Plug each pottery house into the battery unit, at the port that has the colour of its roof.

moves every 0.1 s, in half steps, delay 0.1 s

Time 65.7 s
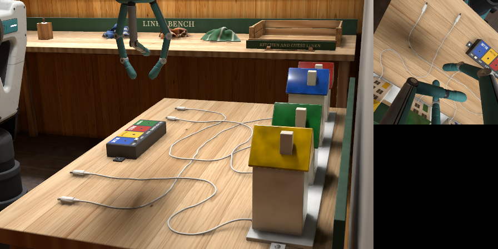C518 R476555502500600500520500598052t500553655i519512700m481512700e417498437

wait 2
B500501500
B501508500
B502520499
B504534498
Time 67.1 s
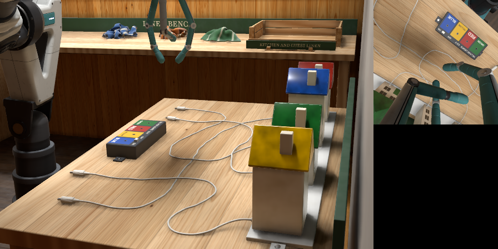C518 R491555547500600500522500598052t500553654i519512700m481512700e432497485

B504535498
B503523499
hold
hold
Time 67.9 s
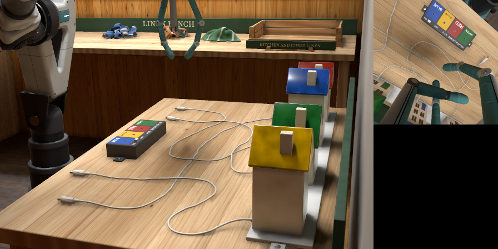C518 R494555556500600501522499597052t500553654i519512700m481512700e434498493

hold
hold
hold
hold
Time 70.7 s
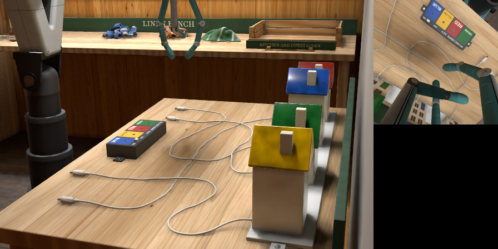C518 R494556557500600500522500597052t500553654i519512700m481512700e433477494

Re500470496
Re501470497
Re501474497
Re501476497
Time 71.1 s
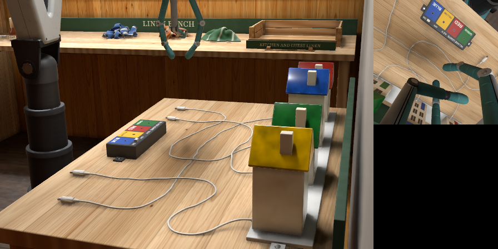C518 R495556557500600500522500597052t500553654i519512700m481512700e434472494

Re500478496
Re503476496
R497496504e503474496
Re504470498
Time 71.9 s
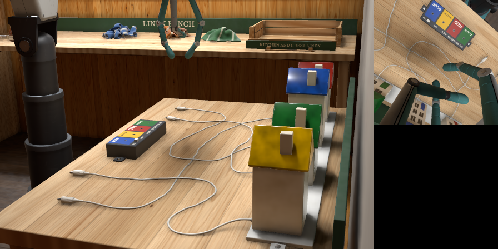C518 R494555557500600500522500597052t500553654i519512700m481512700e436462494

R499496503
Re498490496
hold
hold
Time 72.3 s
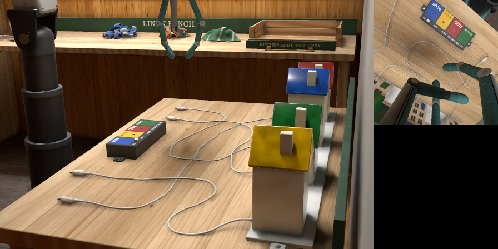C518 R494555557500600500522500597052t500553654i519512700m481512700e437460494

hold
hold
R493498499500498500500
R470510481505488502500
R446522460511476504500
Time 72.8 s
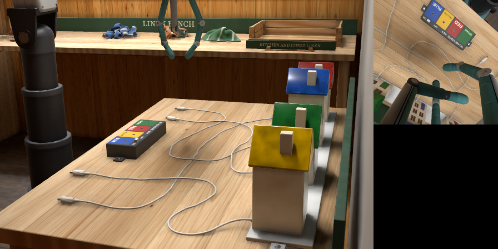C518 R494555557500600500522500598052t500553654i519512700m481512700e437459494

R426532446514466506500
R422534443517460507500
R422534447517458507500e410530455
R427532452518456509500
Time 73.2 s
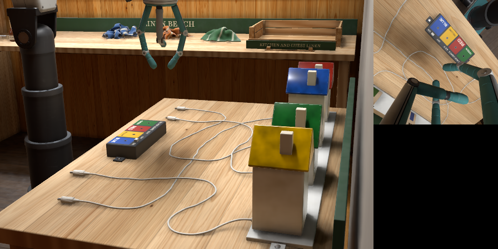C518 R481562548495599510499490600052t500553654i519512700m481512700e421466484

R428530455518456509500
R432530458518456509500
R436530456517456507500
R440528456515456508500
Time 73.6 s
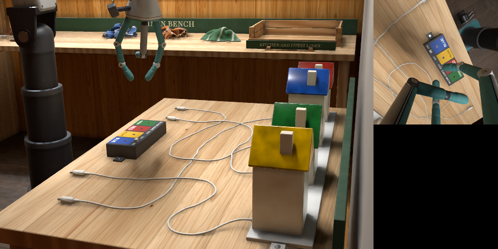C518 R469567540487597518475479595052t500553654i519512700m481512700e409470479

R443528457515456508500
R445528458516456510500
R449528456516456510500
R453530454514456511500
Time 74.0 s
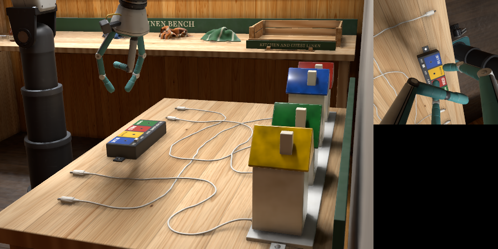C518 R459572533476595522453469583052t500553654i519512700m481512700e402473478

R455530455514456511500
R457532454514456511500
R459534454515456512500
R461536453515458512500e513510503
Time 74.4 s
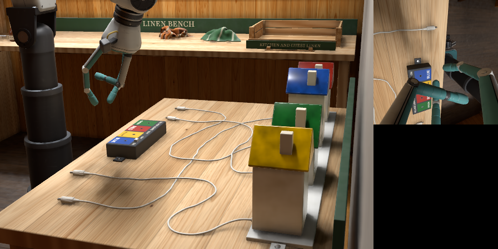C518 R451578524465591523436459565052t500553654i519512700m481512700e401476478

R464538455513458513500
R467542456513458513500
R469548460513458513500
R471556465514458515500
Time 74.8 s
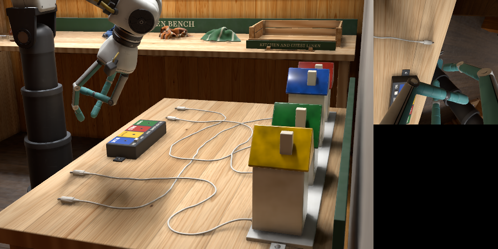C518 R445584517453586521428449547052t500553654i519512700m481512700e404477478

R480560474514460515500
R487562484514462515500
R494556492511468513500
R496548497507474510500
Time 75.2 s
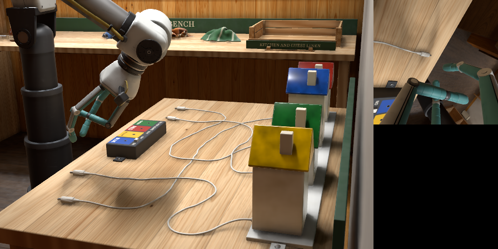C518 R441594512441579516424439524052t500553654i519512700m481512700e412482481

R498544501
R499544503501492502500
R498532501500498500500
hold
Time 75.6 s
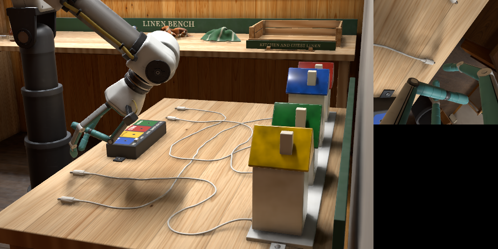C518 R441602511437577513425436516052t500553654i519512700m481512700e420488484

hold
R497498504
hold
hold
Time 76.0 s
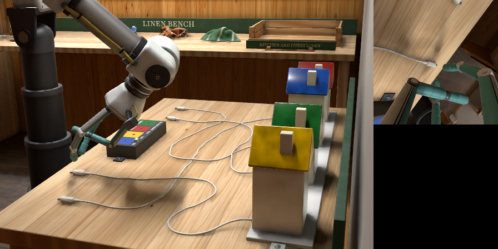C518 R441603511437577513425436516052t500553654i519512700m481512700e420489485

R501522502
R501544502
R501552502
R501540502
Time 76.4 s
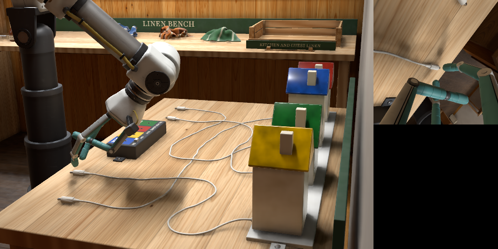C518 R441608511437577513425436516052t500553654i519512700m481512700e422491486

R498526501
R498514501
R497508504
R499502503
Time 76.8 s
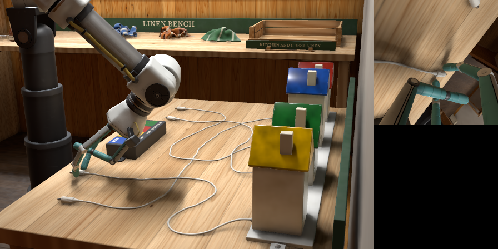C518 R441613511437577513425436516052t500553654i519512700m481512700e424495488

hold
hold
Ri490494500m510494500
Ri483489494m517489494
Ri483490494m517489494
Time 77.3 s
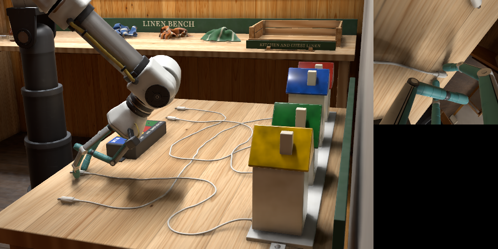C518 R441613511437577513425436516050t500553654i517511700m483511700e424495488

Ri483490493m517490493
Ri482492492m518492492
Ri481494492m519494492
hold
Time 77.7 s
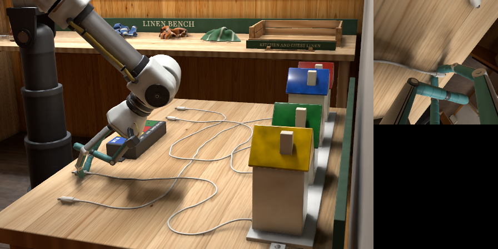C518 R441613511437577513425436516037t500553654i511503697m490503697e424495488

Ri482496493m518496493
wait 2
R499490503
R499478503
R499464503e491476491
R497456504
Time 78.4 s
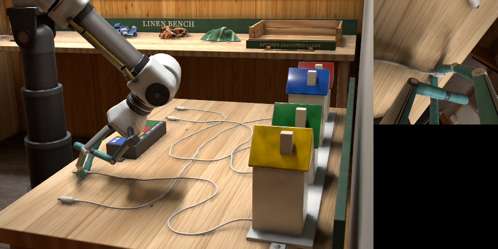C518 R441611511437577513425436516037t500553654i510502697m490502697e423493487

R497464504
R497478504
hold
hold
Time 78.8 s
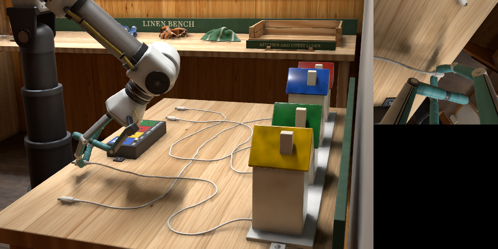C518 R441606511437577513425436516037t500553654i510501697m490502697e422490486

hold
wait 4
R499482503508498489500
R499466503514494479500
R498456501521492467500
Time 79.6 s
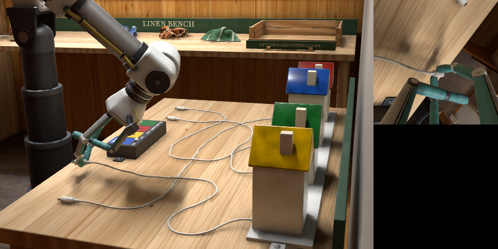C518 R441605511439578514423438514037t500553654i510501697m490502697e418488484

R496458502522490464500
R499462503523490461500
R503464505524492463500
R505464506526494462500
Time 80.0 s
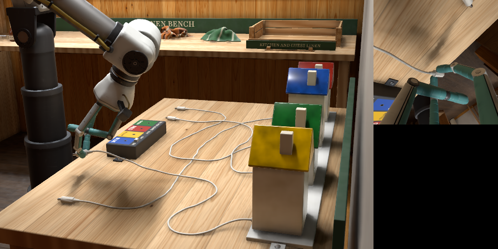C518 R442599512456587522411454502037t500553654i510501697m490502697e402483478

R506466508526494462500
R510468511525494461500
R513470516523496461500
R516472519523498461500
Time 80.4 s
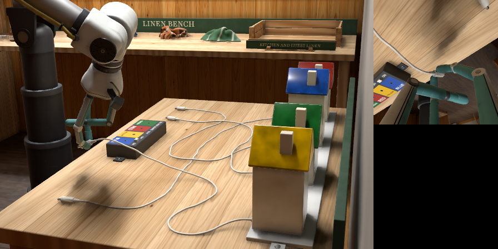C518 R445595513472590532404472494037t500553654i510501697m490502697e391481476

R518474522522500460500
R520478526522500460500
R522480529520502459500
R523482533519504457500
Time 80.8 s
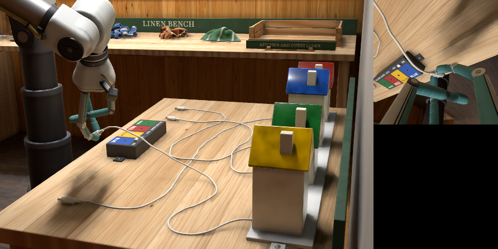C518 R450590518495589545400499491037t500553654i510502697m490502697e376479476

R523486538517506458500
R522486543514508457500
R521490550510508457500
R519490555504512455500
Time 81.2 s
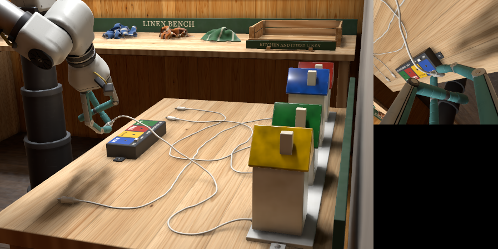C518 R456588525518583553403524495037t500553654i510502697m490502697e368478477

R515492562498514456500
R511494566492516457500
R507496572487516460500
R504498574481516462500
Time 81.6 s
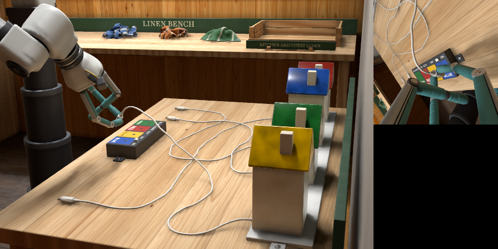C518 R460587533539577551411545501037t500553654i510502697m490502697e362477478

R500498576476516465500
R501498578472514467500
R504498579469512469500
R512500577466510472500
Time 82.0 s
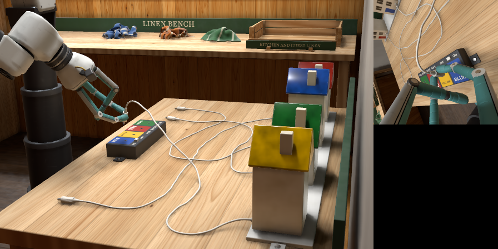C518 R461588544558572538422563501037t500553654i510502697m490502697e362478478

R514510567464510473500e572568497
R510520551469508478500
R504524534476506483500
R503528519486502489500
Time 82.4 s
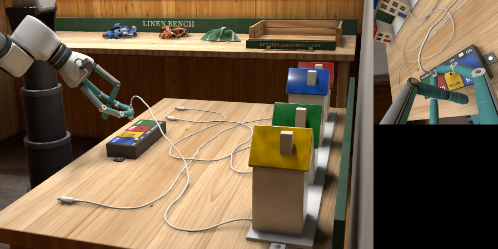C518 R463589554570568521432573492037t500553654i510502697m490502697e374489477

R503532510492502493500
R500526504
R500514504497500499500
hold
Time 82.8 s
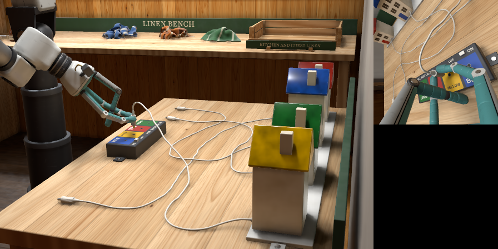C518 R464595556574565516436576488037t500553654i510502697m490502697e381496479

hold
hold
R498502501
R496506500499500498500
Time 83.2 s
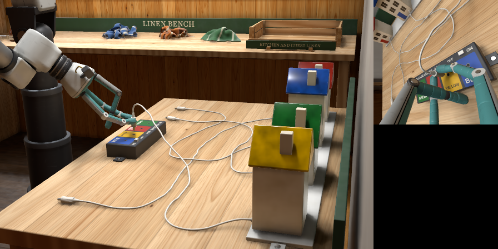C518 R464595556574566515436576487037t500553654i510502697m490502697e381497479

R496510500
R496514502
R499514503
R499516503
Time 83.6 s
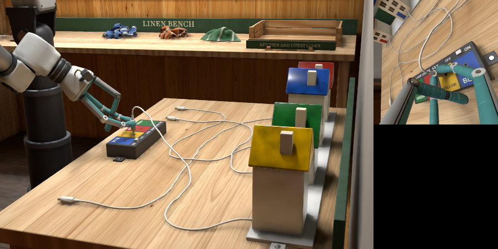C518 R464598556574565515436576487037t500553654i510502697m490502697e381498479

R498516501
R496516502
R495518503
R495518503
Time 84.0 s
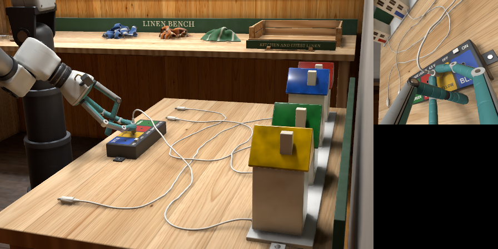C518 R463600556575565515437576487037t500553654i511498696m490498696e382499480

hold
hold
R501500502
R501492502
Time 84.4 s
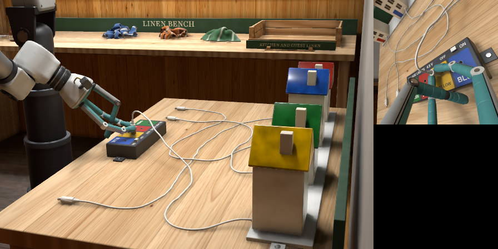C518 R463601556575565515437576487037t500553654i510496695m490497695e383500480

R501490502
hold
hold
hold
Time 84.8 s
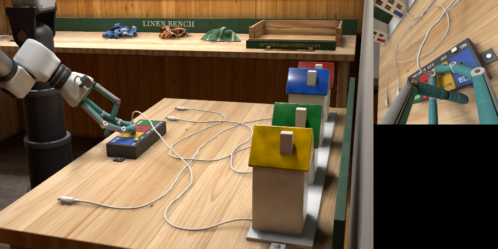C518 R463600556574565515436576487036t500553654i510499696m490499696e382499480

R499504503
R497510504
R496516502
R495518503
R496516502
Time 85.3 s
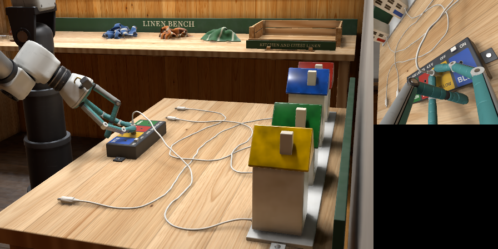C518 R463602556575565515437576487037t500553654i511496695m490496695e383500480

R496510502
R501498502
R502486504
R504486503
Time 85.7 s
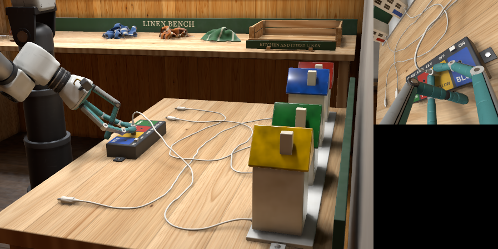C518 R463602556575565515437576487038t500553654i511495695m490495695e383501480

hold
hold
R499496503
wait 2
Ri509505499m491505499
Ri507504498m493504498
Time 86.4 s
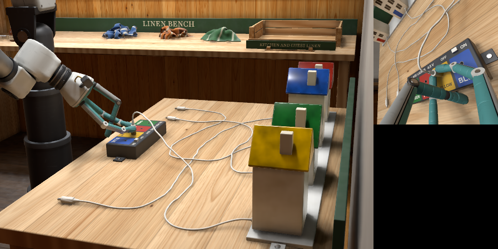C518 R463601556574565515436576487037t500553654i511500696m490500696e382500480

Ri508503498m493504498
Ri510507501m490507501
Ri504507504m495506504
Ri500506504m499505504
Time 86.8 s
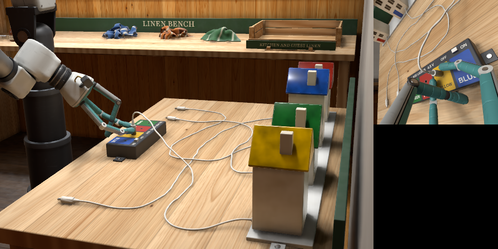C518 R463601556574565515436576487049t500553654i519504694m481505694e382500480

Ri497503503m503503503
hold
Rm501501501
hold
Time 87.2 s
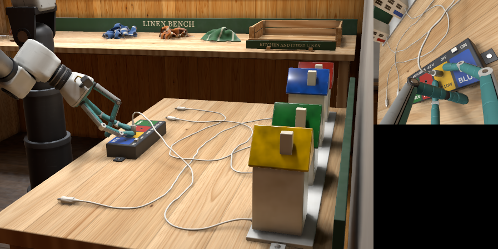C518 R463601556574565515436576487053t500553654i520511699m480511699e382500480

hold
R465472488498500505500
R436448467495500512500
R429428435491500518500
R447426412490498521500
R480436394489500523500
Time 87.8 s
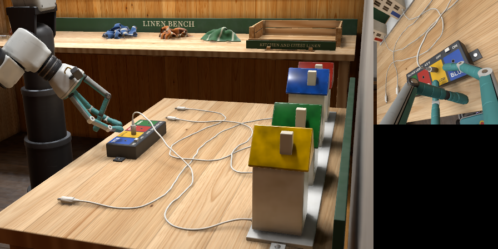C518 R454593548570571513431571485053t500553654i520511699m480511699e367485478

R503448382490500525500
R519458374488502526500
R525466371488504529500
R523474377488506530500
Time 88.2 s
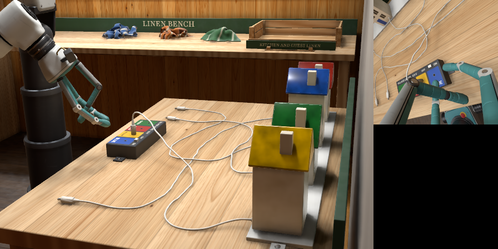C518 R453586530560580509423560481053t500553654i519511699m480511699e356472479

R517482382488506535500
R510488390489510537500
R502492396490512543500
R494496409491516545500
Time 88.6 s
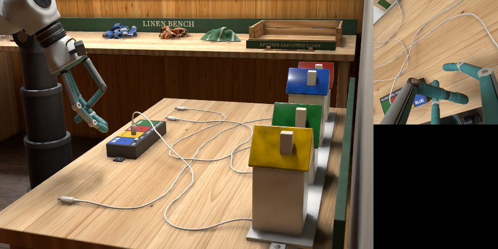C518 R456583509544590502412544481053t500553654i520511699m480511699e355466480

R487500421492516547500
R483504435497518547500
R480506443498518546500
R479508450501520547500
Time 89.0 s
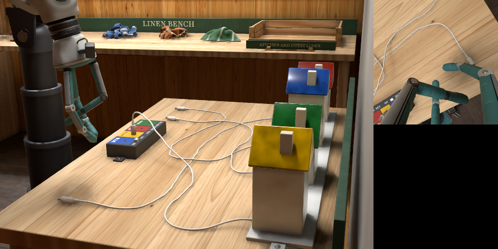C518 R453584493520598495403519488053t500553654i519511699m480511699e360469478

R479512454501520547500
R482516460503520546500
R483520462503520546500
R485524465505520545500
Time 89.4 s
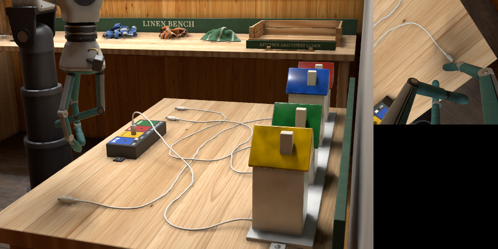C518 R447587484489599497401489500053t500553654i519511699m480511699e372480476

R488528468505520545500e580558503
R491534473506520544500
R494540479506518544500
R496542484507518541500
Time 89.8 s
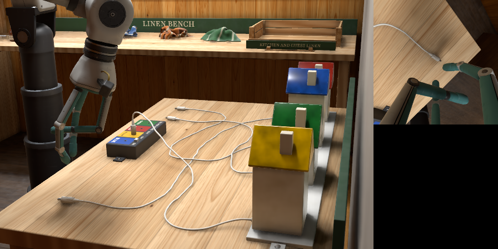C518 R444592478464593503407464511052t500553654i519511699m480511699e386490477

R497544490507516541500
R500536496506514535500
R499530498505510527500
R500532500504506516500
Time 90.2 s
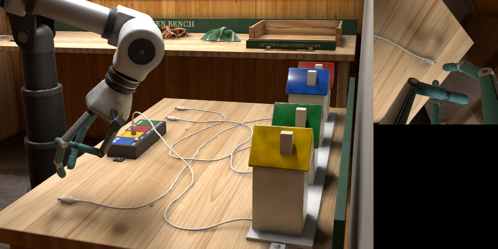C518 R443599477444582512419443517052t500553654i519511699m480511699e401500482

R498540501
R497536504
R499522503498500501500
hold
